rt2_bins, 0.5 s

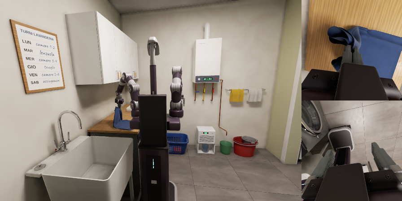R 352 -226 1124, 1 -1 -100, 1 -100 1, 94. L 384 502 1089, 38 20 -90, 2 -98 -21, 6. Base. Camera -1168 -159 1484, 97 16 -19, 16 -99 -3

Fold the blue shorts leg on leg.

0 128 128 128 128 128 128 0 129 64 117 159 123 111 244 128 128 128
